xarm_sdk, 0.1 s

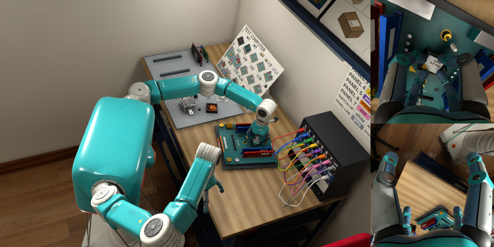R 367 -177 241, 0 -1 -100, -24 97 -1, 126, tips 0 -73 123, 72 0 123, 0 72 123, -72 0 123. L 617 265 50, 0 1 -100, 98 -19 0, 25, tips 0 21 122, 21 0 122, 0 -17 121, -20 0 121. Base. Camera 312 -854 1326, -2 68 -73, 99 9 5
right.set_servo_cartesian([367.0, -176.8, 241.4, -179.7, 0.0, -166.3])
right.set_gripper_position(850)
right.move_thumb(0.0, -72.6, 123.2)
right.move_index(72.4, 0.0, 123.3)
right.move_middle(0.0, 72.4, 123.3)
right.move_ring(-72.4, 0.0, 123.3)
left.set_servo_cartesian([617.1, 264.7, 49.8, 180.0, -0.3, 78.8])
left.set_gripper_position(170)
left.move_thumb(0.0, 21.2, 121.9)
left.move_index(21.0, 0.0, 122.1)
left.move_middle(0.0, -17.5, 120.6)
left.move_ring(-19.7, 0.0, 121.1)
base.move(0.0, 0.0, 0.0)

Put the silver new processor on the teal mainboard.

right.set_servo_cartesian([367.2, -176.5, 241.5, -179.7, 0.0, -166.3])
right.move_ring(-72.3, 0.0, 123.3)
left.set_servo_cartesian([616.5, 265.8, 46.9, 180.1, -0.4, 79.5])
left.set_gripper_position(175)
left.move_thumb(0.0, 21.3, 121.8)
left.move_index(19.0, 0.0, 121.1)
left.move_middle(0.0, -19.0, 121.1)
left.move_ring(-18.7, 0.0, 121.5)
base.move(-0.2, 0.0, 0.0)
